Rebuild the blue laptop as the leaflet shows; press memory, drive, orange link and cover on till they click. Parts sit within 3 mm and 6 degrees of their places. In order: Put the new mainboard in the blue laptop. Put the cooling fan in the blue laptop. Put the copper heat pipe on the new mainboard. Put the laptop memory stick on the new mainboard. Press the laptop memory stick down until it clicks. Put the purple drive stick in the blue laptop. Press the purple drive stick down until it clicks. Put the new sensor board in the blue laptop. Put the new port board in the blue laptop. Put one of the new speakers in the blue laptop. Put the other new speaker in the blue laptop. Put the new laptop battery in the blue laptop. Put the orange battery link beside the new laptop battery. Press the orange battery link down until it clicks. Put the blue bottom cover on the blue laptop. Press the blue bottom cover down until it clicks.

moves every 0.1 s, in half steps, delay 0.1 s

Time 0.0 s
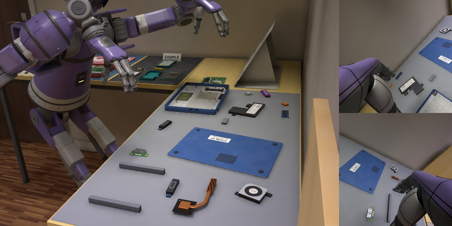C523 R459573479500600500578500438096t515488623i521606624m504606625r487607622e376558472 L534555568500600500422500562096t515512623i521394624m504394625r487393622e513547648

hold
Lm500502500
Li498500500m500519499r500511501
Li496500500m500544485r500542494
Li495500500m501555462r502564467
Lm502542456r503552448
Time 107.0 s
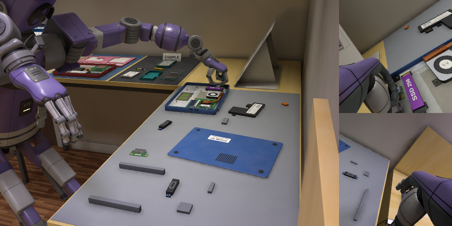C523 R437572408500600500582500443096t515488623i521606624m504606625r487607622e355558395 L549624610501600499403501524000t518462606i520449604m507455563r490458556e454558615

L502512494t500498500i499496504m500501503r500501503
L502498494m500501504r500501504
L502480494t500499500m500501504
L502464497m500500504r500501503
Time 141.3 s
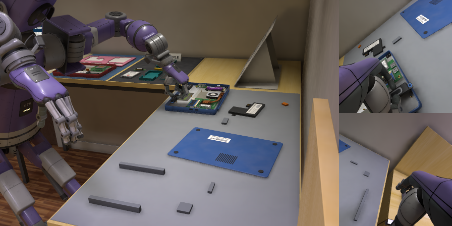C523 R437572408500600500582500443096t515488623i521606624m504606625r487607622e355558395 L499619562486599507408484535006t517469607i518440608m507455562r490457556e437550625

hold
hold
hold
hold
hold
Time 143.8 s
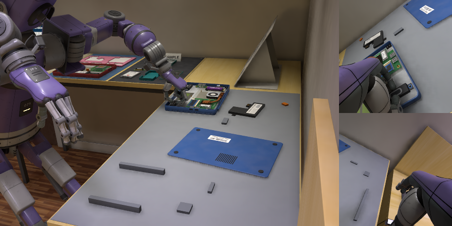C523 R437573408500600500582500443096t515488623i521606624m504606625r487607622e355558395 L499624564487599505406486530006t517468607i518440608m507455562r490457556e437550625

Lt500501500i500499500
Lt499502500i499498500
L500498500t500503500i500497500
L500492500t500504500i500497500
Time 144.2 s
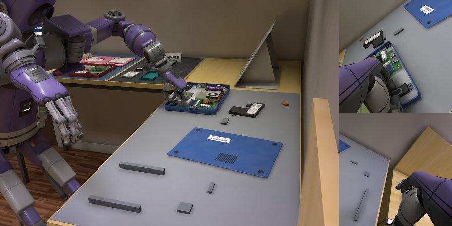C523 R437573408500600500582500443096t515488623i521606624m504606625r487607622e355558395 L499624564487599505406486530008t516470607i518438608m507455562r490457556e437550625

L500480500i500498500
L500470500t501500500i500498500m500501505r500502504
L500464500m500502507r500503506
L500464500m500502508r500503507
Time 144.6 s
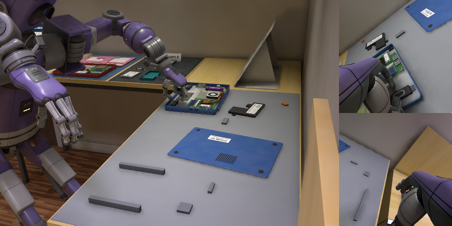C523 R437573408500600500582500443096t515488623i521606624m504606625r487607622e355558395 L499618564487599505406486530010t517472607i518436608m507457567r490459559e435549625

L500476500m500500506r500501506
Lm500499505r500500504
Lr500499503
hold
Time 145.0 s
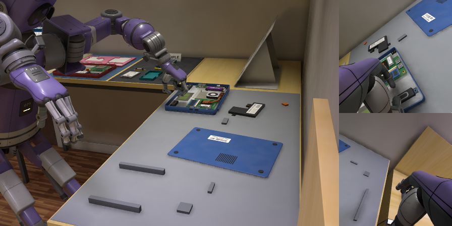C523 R437573408500600500582500443096t515488623i521606624m504606625r487607622e355558395 L499615564487599505406486530010t517471607i518435608m507456574r490460565e434549626

hold
Lt501502504i499496506m499500505
Lt501513513i500483515m498495523
Lt502528517i503469516m498477542
Lt499535512i503468509m501446544
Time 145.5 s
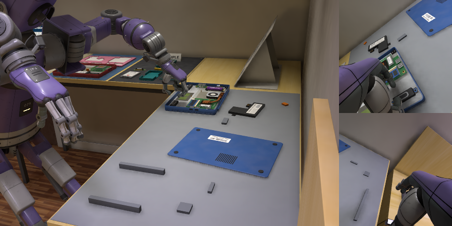C523 R437573408500600500582500443096t515488623i521606624m504606625r487607622e355558395 L499615564487599505406486530024t518479616i518423620m504456588r490459566e434549626

Lt498527504i503481502m502447528
Lt497514499i504490499m501460509
Lt498506498m500482500
hold
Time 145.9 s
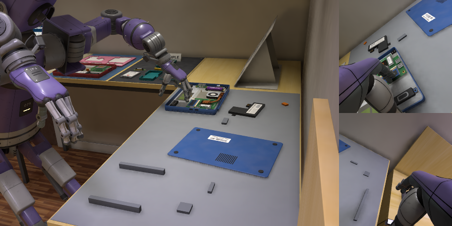C523 R437573408500600500582500443096t515488623i521606624m504606625r487607622e355558395 L499615564487599505406486530096t516510624i523395625m506399626r490459566e434549626

L504500498500498500500t499498501i500502501m500503500
L525494493498484499500t499491501i500508501m500511500
L548490486498466496500t500485501i500511501m500512500
L567488477499452494500i500512500m500512500
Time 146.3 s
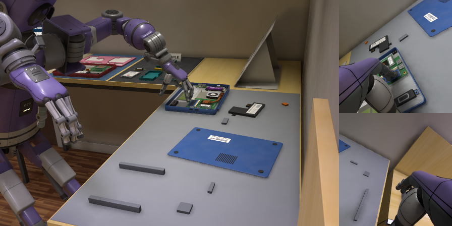C523 R437572408500600500582500443096t515488623i521606624m504606625r487607622e355558395 L502615563487599504403487522091t515508624i524401626m506402625r490459566e439551624

L576488471499446494500i500510500m500511500
L579488471499444494500t500497499i500509500m500505500
L579490471502444494500t499498498i500504500m500504500
L579494471502444494500i500503500
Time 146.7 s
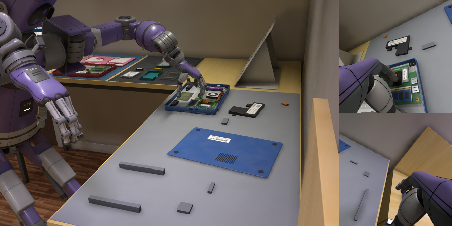C523 R437572408500600500582500443096t515488623i521606624m504606625r487607622e355558395 L518612557490600498402490483068t515496625i524414626m506413625r490459566e457558614

L579498471502444494500t500497500
L581500470503442492500i500501500m500501500e574532413
L579504471505444494500t500493500i500503500m500504499r500500499e569522407
L579506471505444494500t500499500i500500499m500501500r500501500e562518399
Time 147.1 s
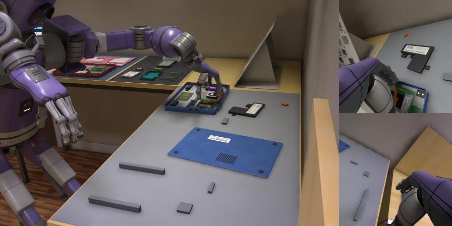C523 R437572408500600500582500443096t515488623i521606624m504606625r487607622e355558395 L536612551495600497417494444063t515493625i524415626m506415625r490459566e472565596

L580508472505444494500t500492500i500504500m500504500r500500499
L579510471504446495500t500501500i500499500m500498501r500500501
L573514472505448496500m500498500
L558518478505458496500
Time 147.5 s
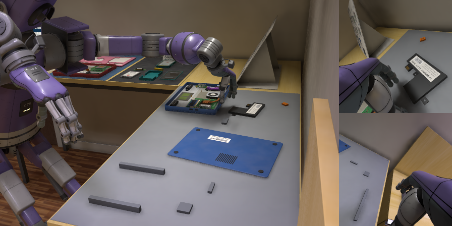C523 R437573408500600500582500443096t515488623i521606624m504606625r487607622e355558395 L553614545499600498447498415056t515488625i524417626m506417626r490460566e483568570

L541524485505472496500
L522520494502484497500t500501500i500499500
hold
hold
